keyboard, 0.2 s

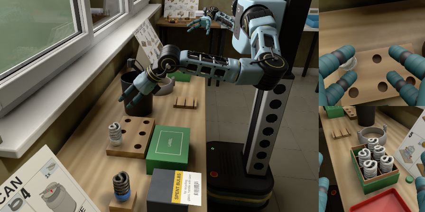R 244 373 1595, -53 30 -79, -83 0 56, 112, tips 19 -66 131, 19 66 131, -19 66 131, -19 -66 131. L -108 418 765, -63 74 23, 33 -1 94, 38, tips 19 27 131, 19 -28 131, -19 -27 131, -19 27 131. Base. Camera 1373, 0 51 86, 100 0 0

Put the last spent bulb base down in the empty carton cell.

L> a14 f18 s25 q5 l1
